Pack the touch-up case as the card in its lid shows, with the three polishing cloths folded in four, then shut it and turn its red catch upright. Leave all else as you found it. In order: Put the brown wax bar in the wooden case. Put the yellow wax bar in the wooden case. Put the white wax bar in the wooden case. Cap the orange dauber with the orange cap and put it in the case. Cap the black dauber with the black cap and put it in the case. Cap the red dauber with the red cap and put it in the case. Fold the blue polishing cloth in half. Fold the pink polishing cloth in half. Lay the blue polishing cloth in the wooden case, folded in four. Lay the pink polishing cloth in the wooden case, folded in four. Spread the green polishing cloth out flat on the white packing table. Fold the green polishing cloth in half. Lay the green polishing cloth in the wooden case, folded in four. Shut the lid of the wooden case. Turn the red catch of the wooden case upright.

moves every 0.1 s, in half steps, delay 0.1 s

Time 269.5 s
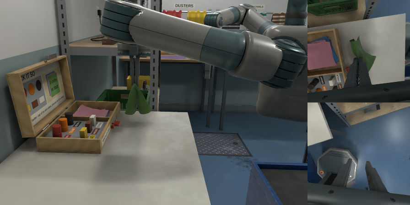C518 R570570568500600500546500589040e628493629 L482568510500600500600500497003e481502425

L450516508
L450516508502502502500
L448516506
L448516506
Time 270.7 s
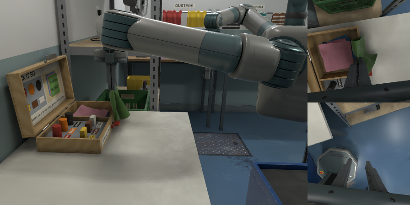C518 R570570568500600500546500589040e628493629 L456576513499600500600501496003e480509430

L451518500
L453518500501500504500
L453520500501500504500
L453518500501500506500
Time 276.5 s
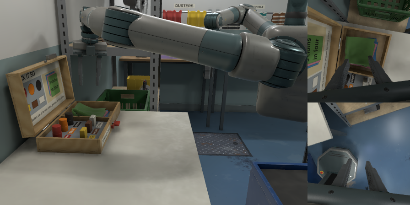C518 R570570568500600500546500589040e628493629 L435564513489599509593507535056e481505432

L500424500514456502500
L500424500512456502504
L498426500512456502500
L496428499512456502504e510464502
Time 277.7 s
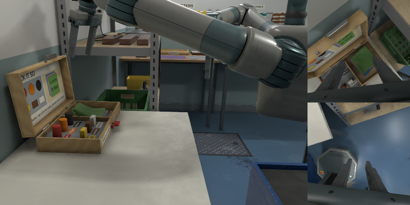C518 R570570567500600500546500589040e628493629 L426536514473595513549502587080e485491431

L433468499506456515500
L429470498506456515504
L430470496505456517500
L430472496506458515500
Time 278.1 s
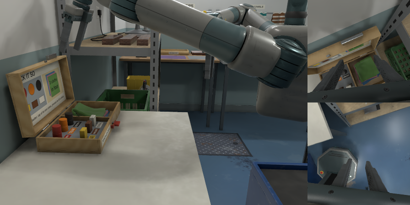C518 R570570568500600500546500589040e628493629 L414531514462592508524502597088e487489441

L438474496506462515500
L448478495504468513500
L468486497
L482490497501488506503
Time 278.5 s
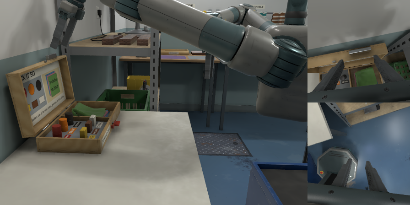C518 R570570568500600500546500589040e628493629 L406528514456590503507500600088e489489448

L494496497
hold
hold
hold
hold
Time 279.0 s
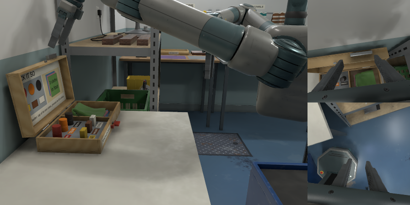C518 R570570568500600500546500589040e628493629 L404528514454589501503500600091e490489450

hold
L496506499500500500503
L491512505500500500505
L485520508
L482524509
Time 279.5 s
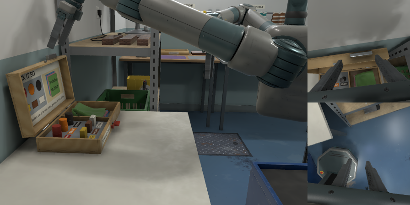C518 R570570567500600500546500589040e628493629 L403529514455589501503500600096e490489451

L483524507
L485524506
L487524504502502500500
L488526502502502500503
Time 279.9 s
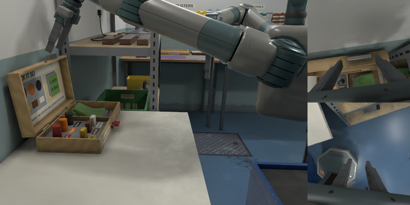C518 R570570568500600500546500589040e628493629 L400533516455589501503500600096e490492456

L486524498
L488524498500500500500
L488524496
L490524498
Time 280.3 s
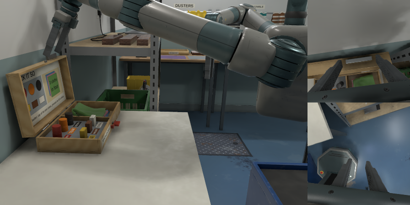C518 R570570568500600500546500589040e628493629 L398537516455589502504500600099e490495458

hold
L498508498
hold
hold
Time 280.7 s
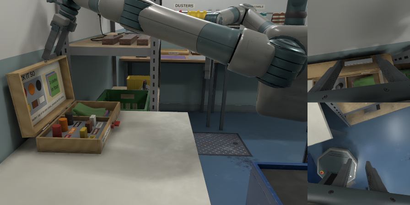C518 R570570568500600500546500589040e628493629 L396539517455589502504500600099e490497460

hold
hold
hold
L505500493
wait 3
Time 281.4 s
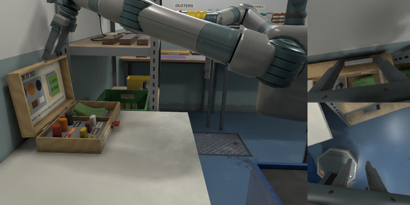C518 R570570568500600500546500589040e628493629 L397540516455589502504500600099e489497459

hold
hold
L504498499500500500496
hold
L504498499500500500496
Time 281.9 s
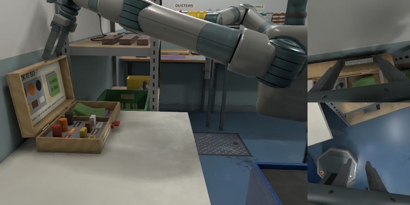C518 R570570568500600500546500589040e628493629 L397540516455589502504500600095e489497459

hold
L503498496500500500496
hold
L503500496500500500496
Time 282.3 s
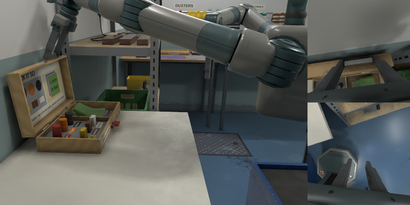C518 R570570568500600500546500589040e628493629 L397539517455589502504500600087e490497460

hold
L503500496500500500496
hold
L505498497500500500496
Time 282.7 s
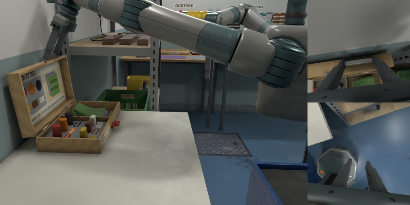C518 R570570568500600500546500589040e628493629 L397540516455589502504500600080e490497460

hold
hold
hold
hold
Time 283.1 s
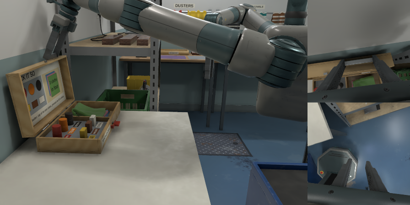C518 R570570568500600500546500589040e628493629 L397540516455589502504500600080e490497460

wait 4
L509496497502500502500
L512496498501498504500e496490485
L517494497
L523494498501498504500
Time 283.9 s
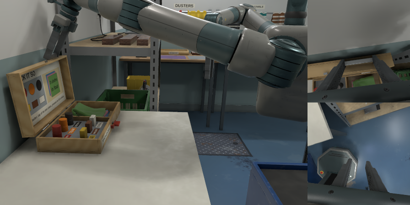C518 R570570567500600500546500589040e628493629 L397539516454589502504500600080e489497458

L529492497501500504500
L537492496501500506500
L545492495501500506500
L551492496501500506500
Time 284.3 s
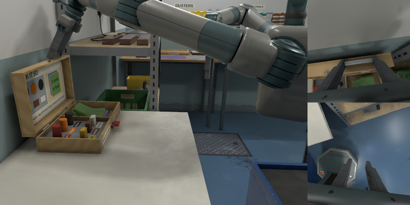C518 R570570567500600500546500589040e628493629 L402539516450587502503500600080e487493448

L556494495501500506500
L560496496501500508500
L561498496500500510500
L566500495500500510500
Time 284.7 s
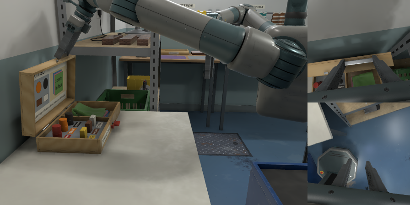C518 R570570567500600500546500589040e628493629 L409538516446584502504500600080e487491441

L566502495500500510500
L566506495500500510500e501484470
L566508495501500508500
L565510497501500508500
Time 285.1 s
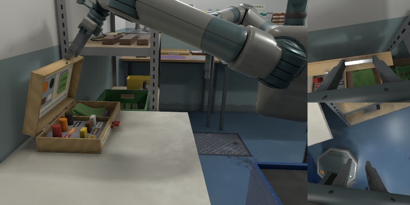C518 R570570568500600500546500589040e628493629 L418539516441580502504500600080e487488434

L561512496501500508500
L560514496500500510500
L555514497501500508500
L549514496501500508500
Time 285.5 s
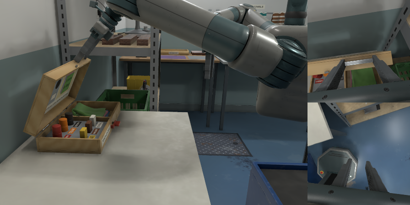C518 R570570567500600500546500589040e628493629 L428542515436577502504500600080e487486430

L541514497501500506500
L537512496501500506500
L529508497e502496502
L521506497
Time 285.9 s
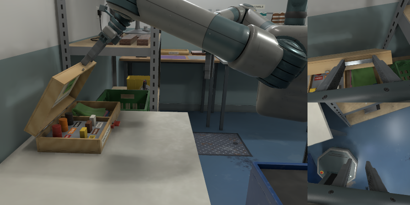C518 R570570567500600500546500589040e628493629 L434544515433574503504500600080e487486429

L514502498
L509500497500500500500
hold
hold
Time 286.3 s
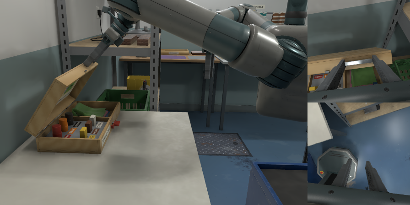C518 R570570567500600500546500589040e628493629 L435545515432574503504500600080e487485429

hold
L506498499
L509500497
L516504499500500502500
L523508498
L531514497501500506500
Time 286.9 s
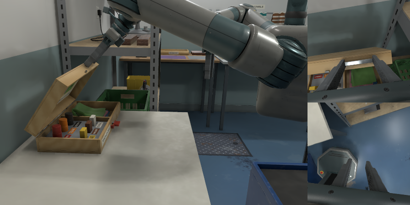C518 R570570567500600500546500589040e628493629 L436546515432573503504500600080e487485429

L539520496501500508500
L545526495501500508500
L549532496500500510500
L549536496500500510500
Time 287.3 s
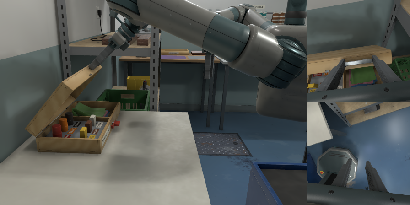C518 R570570568500600500546500589040e628493629 L442549515429570503504500600080e487486429

L549540496500500510500e498512522
L547542496500500510500
L547544496500500510500
L545546497500500510500
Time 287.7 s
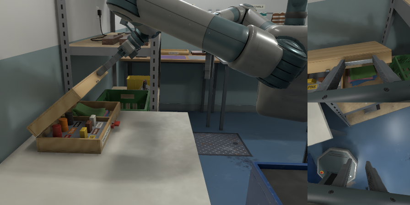C518 R570570567500600500546500589040e628493629 L448554515425566503504500600080e486487431

L541548497500500512500
L539548496500500512500
L537550496500500512500e495528540
L535552498500500510500e495530540
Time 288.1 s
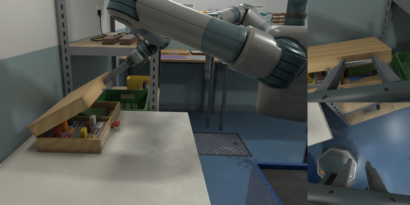C518 R570570567500600500546500589040e628493629 L454562514421561503504500600080e486491436

L533554497500500510500e495534540
L531554497500500510500e497536542
L527552498500500510500
L523550498500500510500
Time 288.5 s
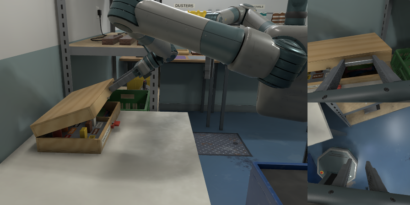C518 R570570568500600500546500589040e628493629 L459570514417556503504500600080e485496442

L521548497501500508500
L517544497501500508500
L514540498501500508500
L512532498
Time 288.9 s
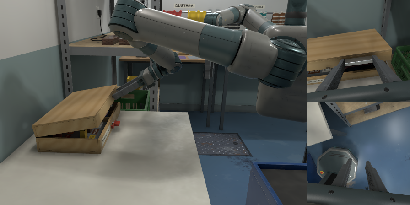C518 R570570568500600500546500589040e628493629 L462579514414551503504500600080e484503448

L509526497501500504500
L506518499
L506512499500500502500
L504506499
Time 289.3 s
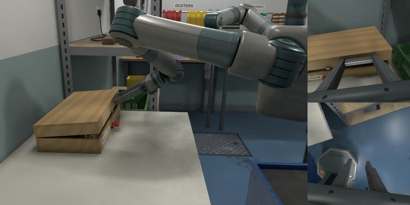C518 R570570568500600500546500589040e628493629 L463583514413548503504500600080e484507450

hold
hold
hold
hold
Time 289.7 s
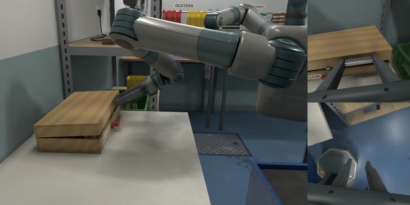C518 R570570568500600500546500589040e628493629 L464584514412547503504500600080e484508451

L502502498e503498507
L502506498500500500500
L502508498
L502510498500500502500
L502510498
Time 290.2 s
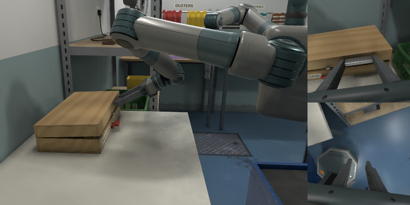C518 R570570568500600500546500589040e628493629 L464585514412547503504500600080e484508452

L502510498
L502508498
L502506498500500500500
L502506498
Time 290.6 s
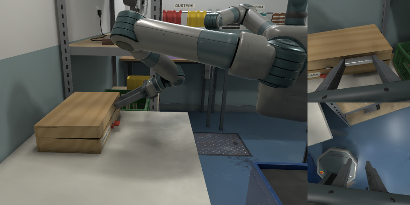C518 R570570568500600500546500589040e628493629 L464587514411546503504500600080e484510453

L502504498500500502500
L502504498
L500504498
hold
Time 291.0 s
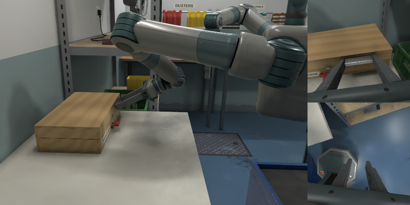C518 R570570568500600500546500589040e628493629 L464588514411545503504500600080e484511453

L500504498
hold
L502506498
L500498498500500500500
hold
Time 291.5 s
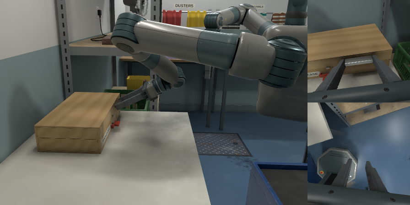C518 R570570568500600500546500589040e628493629 L464588514411545503504500600080e484511453

hold
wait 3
L500498500500500500514
hold
hold
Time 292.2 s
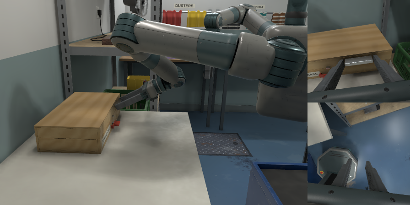C518 R570570568500600500546500589040e628493629 L464588514411545503504500600094e484511454

hold
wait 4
L499500496
L497500495
hold
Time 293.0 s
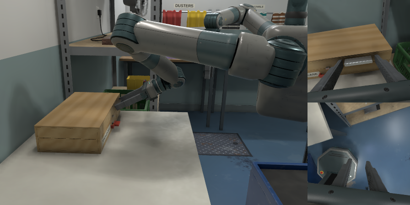C518 R570570568500600500546500589040e628493629 L464588514411545503504500600094e484511454

L498498498
hold
hold
L512492498
L525486496
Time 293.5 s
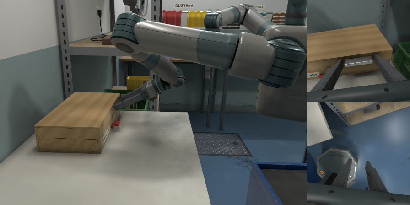C518 R570570568500600500546500589040e628493629 L464588514411545503504500600094e484511453

L537480494
L542478491501500496497
L538482482500500486500e497480481
L529486470498500473497e490470450
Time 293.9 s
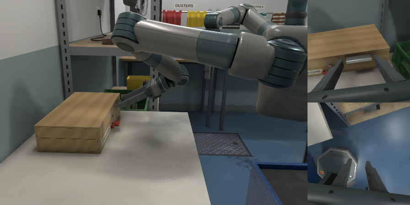C518 R570570568500600500546500589040e628493629 L469586514411546503504500600091e485510454

L517492458498500463500e485468420
L510498453499498457497e483474406
L504500452500498453500e485476396
L502500454500500453497
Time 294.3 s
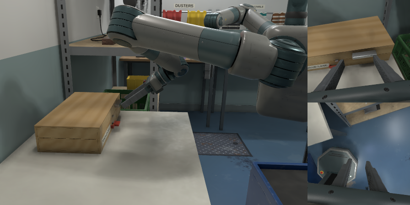C518 R570570568500600500546500589040e628493629 L472585508421562503503500600085e483506445

L502502454498500453500
L502502454498500453497
L499504455498500453500
L499504455500500453497
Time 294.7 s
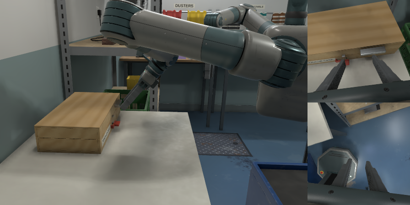C518 R570570568500600500546500589040e628493629 L472585501439579501503501600079e481503429

L497506457500500453500
L495510459500500453497
L492512462500500453500
L490514462500500453497e502520441
